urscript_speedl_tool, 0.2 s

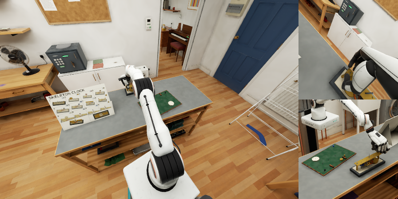R -259 698 877, 0 100 1, -62 -1 79, 14, tips 24 42 155, 24 93 157, 9 62 105, -14 57 94, -30 55 84. Camera 783, 0 72 70, 100 0 0

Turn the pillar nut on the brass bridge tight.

speedl(in_tool([-0.002, -0.002, 0.000, -0.01, -0.01, -0.02]), a=5)
rq_move(230)
set_thumb([0.000, 0.000, 0.000])
set_index([0.000, 0.000, 0.000])
set_middle([0.000, 0.000, 0.000])
set_ring([0.000, 0.000, 0.000])
set_little([0.000, 0.000, 0.000])
